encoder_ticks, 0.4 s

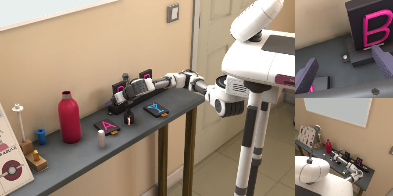R joints 46 82 -79 125 36 -105 -94, 785 41 91, 74 -28 -61, -37 -93 -2, 93. Torso joints 596. Base. Camera -101 1470 1015, 39 -79 -48, -90 -44 -1
2569,2980,1153,3469,2455,850,978,93,596,0,0,2048

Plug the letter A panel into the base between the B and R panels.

2401,3027,1202,3145,2812,865,961,93,595,0,0,2048
